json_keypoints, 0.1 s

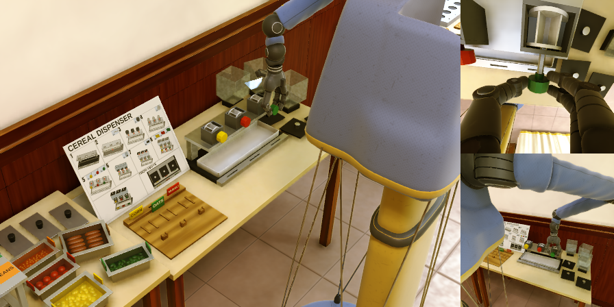R 612 -343 180, -1 -3 -100, 4 -100 3, 32, tips 0 -27 176, 15 27 178, -15 29 178. Base. Camera -559 1402 1522, 50 -62 -60, -78 -63 1
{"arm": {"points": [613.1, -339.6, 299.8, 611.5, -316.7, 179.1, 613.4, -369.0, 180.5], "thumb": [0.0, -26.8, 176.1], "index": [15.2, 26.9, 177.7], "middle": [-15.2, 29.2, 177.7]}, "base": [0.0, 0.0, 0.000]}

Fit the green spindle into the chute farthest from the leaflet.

{"arm": {"points": [618.1, -339.5, 299.2, 616.9, -324.2, 178.8, 618.3, -361.6, 179.8], "thumb": [0.0, -8.3, 169.2], "index": [15.2, 12.8, 173.4], "middle": [-15.2, 13.5, 172.9]}}
